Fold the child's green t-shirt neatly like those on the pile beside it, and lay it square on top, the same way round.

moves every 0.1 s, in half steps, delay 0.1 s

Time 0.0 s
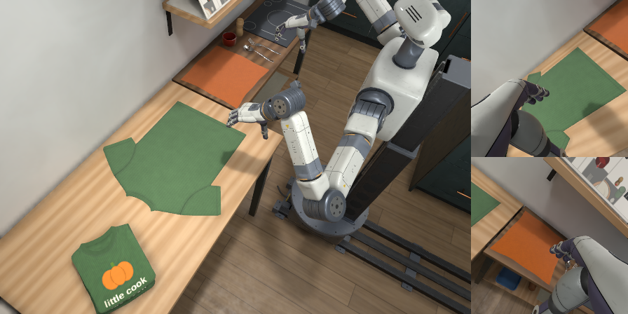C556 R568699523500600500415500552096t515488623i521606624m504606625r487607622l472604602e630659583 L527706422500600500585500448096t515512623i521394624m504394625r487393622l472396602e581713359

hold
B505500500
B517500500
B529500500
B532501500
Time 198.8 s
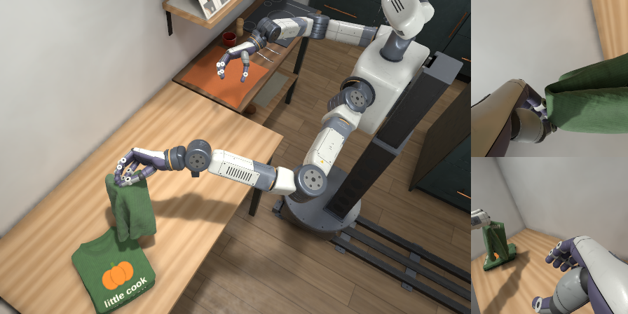C556 R513702478488557419401488506057t515510625i521582625m504583625r488583622l472585609e603706566 L438698364430523432569496428000t511459624i523450625m502453625r487453621l472451609e566703370

R500500486 L512500478 B500500493
R500500488500498500500 L509500480500498500500 B500500494
R500500490 L508498487500498500500 B500500495
R499498494500498500500 L505498491
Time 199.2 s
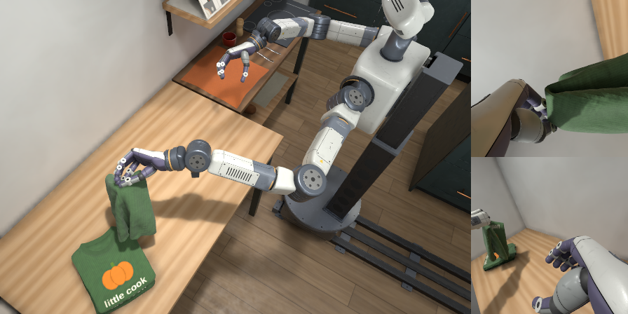C556 R513702478488557419401488506057t515510625i521582625m504583625r488583622l472585609e603706565 L438699364430523432569496428000t511459624i523450625m502453625r487453621l472451609e566704371

L503500495 B500500499
R502500498
hold
R500500500
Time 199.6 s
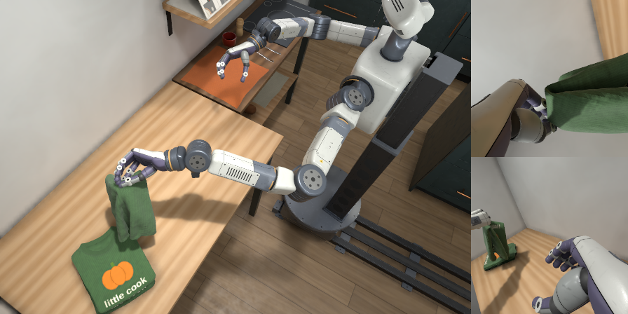C556 R513702477488557419401488506057t515510625i521582625m504583625r488583622l472585609e603706565 L438699363430523432569496428000t511459624i523450625m502453625r487453621l472451609e566704370

hold
hold
hold
hold
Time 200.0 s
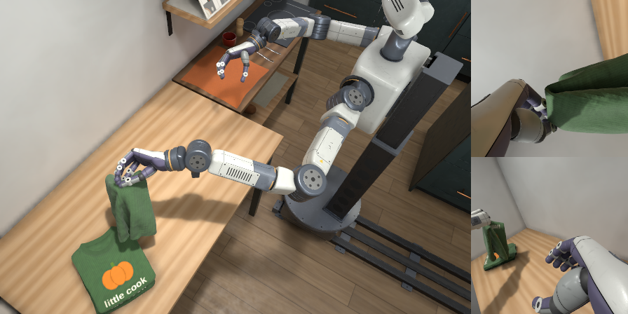C556 R513702477488557419401488506057t515510625i521582625m504583625r488583622l472585609e603706565 L438699364430523432569496428000t511459624i523450625m502453625r487453621l472451609e566704370

hold
hold
hold
hold
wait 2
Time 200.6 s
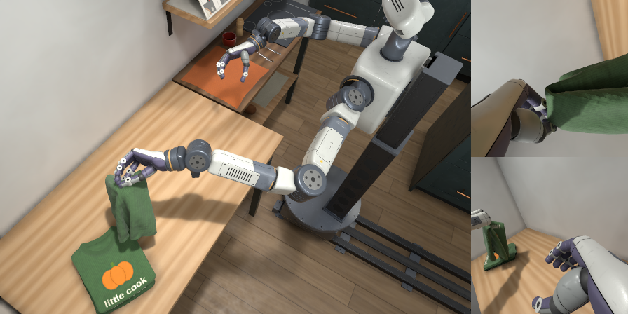C556 R513702477488557419401488506057t515510625i521582625m504583625r488583622l472585609e603706565 L438699364430523432569496428000t511459624i523450625m502453625r487453621l472451609e566704370

hold
L500498500
R500498500e498504498 Le496512503
Re498508498 Le494518503
Re498510498 Le494520503
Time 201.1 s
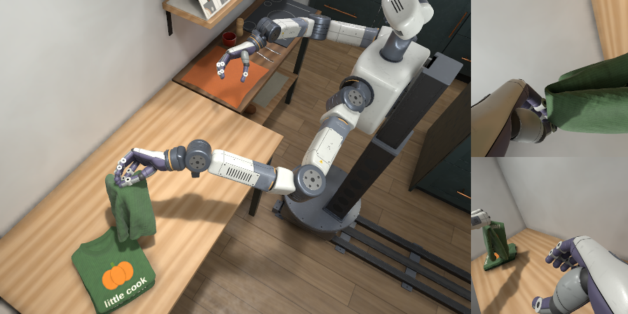C556 R513702477488557419401488506057t515510625i521582625m504583625r488583622l472585609e603706565 L438699364430523432569496428000t511459624i523450625m502453625r487453621l472451609e566706371

Re498510498 Le492520503
Re497510496 Le491526506
Re497512496 Le489530506
Re497514494 L500496500e489530506
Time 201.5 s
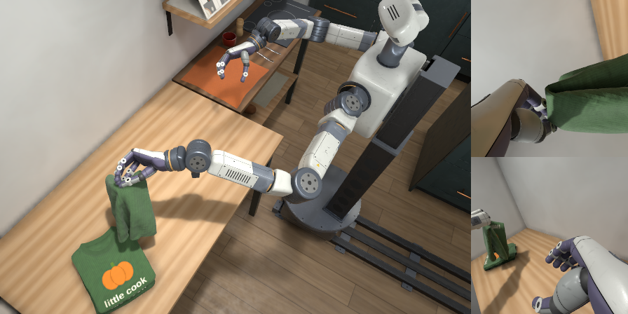C556 R513702477488557419401488506057t515510625i521582625m504583625r488583622l472585609e603708564 L438698364430523432569497428000t511459624i523450625m502453625r487453621l472451609e564711372

Re497516494 Le485536509
Re497514492 Le485534509
Re497516492 Le483532509
Re496518490 Le484534511
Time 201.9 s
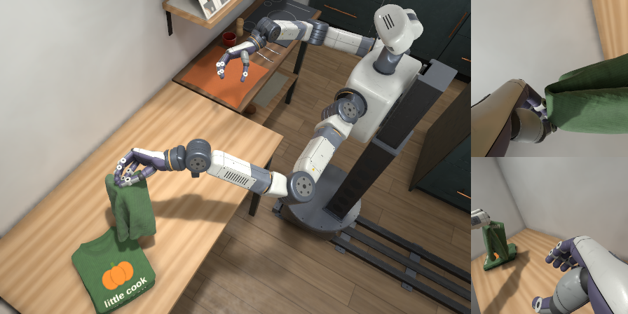C556 R513702477488557419401488506057t515510625i521582625m504583625r488583622l472585609e602712563 L438699363430523432569496428000t511459624i523450625m502453625r487453621l472451609e561718373

Re499514492 Le484532511
Re499514492 Le484530511
Re498516490 Le482530511
Re498518488 Le480532513
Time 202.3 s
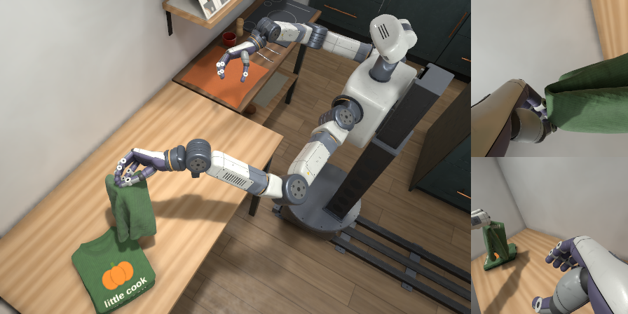C556 R513702477488557419401488506057t515510625i521582625m504583625r488583622l472585609e602714562 L438698363430523432569496428000t511459624i523450625m502453625r487453621l472451609e558723375

Re498516488 Le480532515
Re500514488 Le480528515
Re500514488 L500500500e480528515
Re500516488 Le480526515
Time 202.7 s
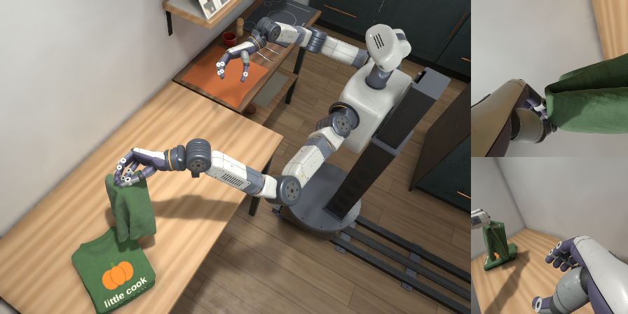C556 R513702477488557419401488506057t515510625i521582625m504583625r488583622l472585609e601718559 L438699363430523432569496428000t511459624i523450625m502453625r487453621l472451609e553730379

R500500500e500514490 Le484520515
Re501510492 Le488516510
Re501508494 Le491512508
Re501506496 L500502500e493510505
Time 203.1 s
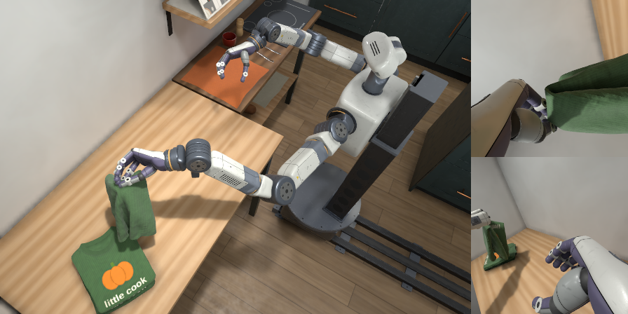C556 R513702477488557419401488506057t515510625i521582625m504583625r488583622l472585609e601720557 L438698364430523432569496428000t511459624i523450625m502453625r487453621l472451609e551733381

R500502500 Le496506503
hold
hold
hold
hold
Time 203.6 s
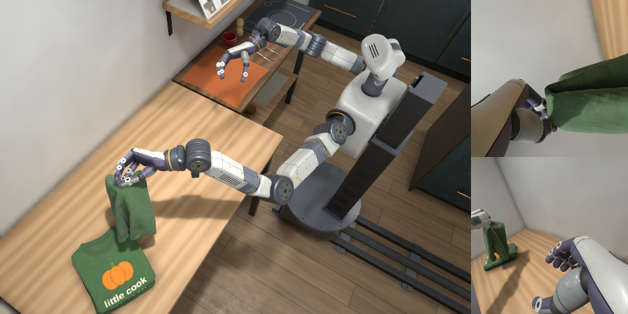C556 R513702477488557419401488506057t515510625i521582625m504583625r488583622l472585609e601721556 L438699363430523432569496428000t511459624i523450625m502453625r487453621l472451609e550734382

hold
L495500505
L489500510500498500500
L484500515498496500500
L482500515
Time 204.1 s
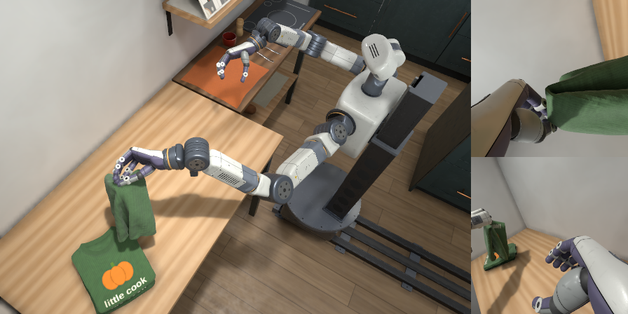C556 R513702477488557419401488506057t515510625i521582625m504583625r488583622l472585609e601721556 L436699365431523431570496429000t511459624i523450625m502453625r487453621l472451609e549733383

L481500517500496502500
L479500518500496502500
L475502520498496502500
L473502521498496500500
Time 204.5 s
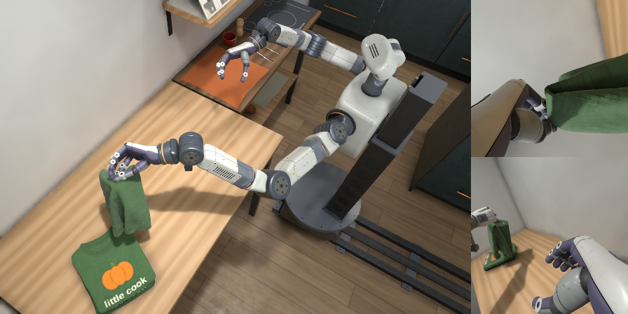C556 R513702477488557419401488506057t515510625i521582625m504583625r488583622l472585609e601721556 L432699368433522430572497430000t511459624i523450625m502453625r487453621l472451609e547732385

L473500523498494500500
L473502523498494502500
L472502525500494502500
L470502525500494502500
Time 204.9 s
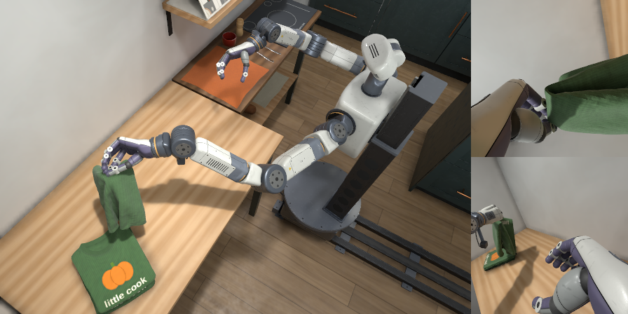C556 R513702477488557419401488506057t515510625i521582625m504583625r488583622l472585609e601721556 L426699373436521426575497434000t511459624i523450625m502453625r487453621l472451609e543729390

L470504527498494500500
L472506527498496502500
L472506527498496502500
L472508525498494502500
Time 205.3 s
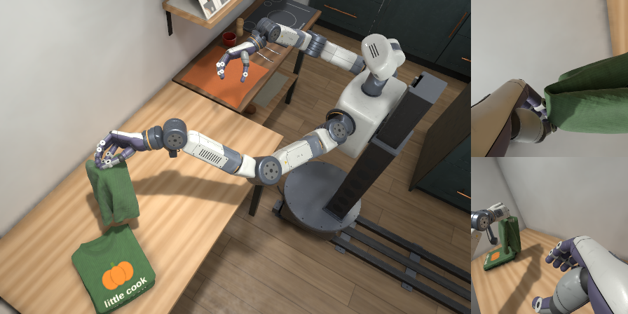C556 R513702477488557419401488506057t515510625i521582625m504583625r488583622l472585609e601721556 L420700378438520424577497436000t511459624i523450625m502453625r487453621l472451609e539727396

L470508529498494500500
L472508529498494500500
L474508527498494502500
L476508524500494502500
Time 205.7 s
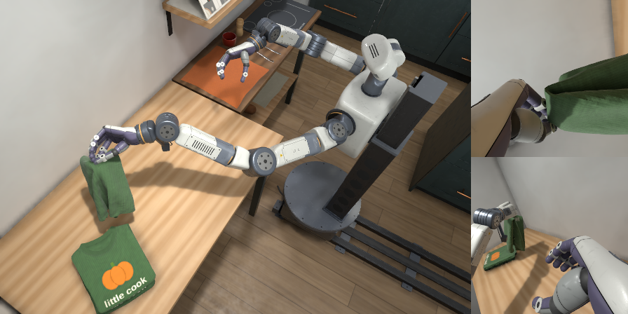C556 R513702477488557419401488506057t515510625i521582625m504583625r488583622l472585609e601721556 L414702384441518421580497440000t511459624i523450625m502453625r487453621l472451609e535724403

L478510524500494500500
L478510524498496500500
L479510522498496502500
L481508519500496502500
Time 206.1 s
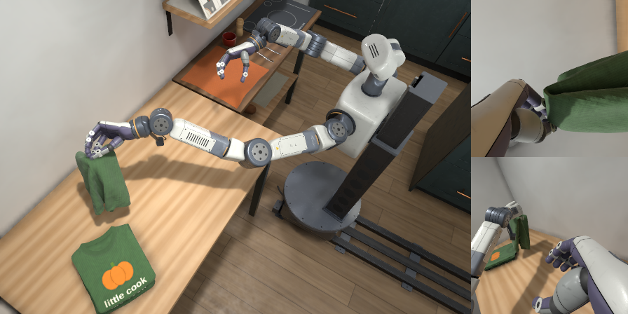C556 R513702477488557419401488506057t515510625i521582625m504583625r488583622l472585609e601721556 L410704389444518419582497443000t511459624i523450625m502453625r487453621l472451609e531723410

L483508519498496500500
L483506519498496500500
L487506516
L488506514500498502500
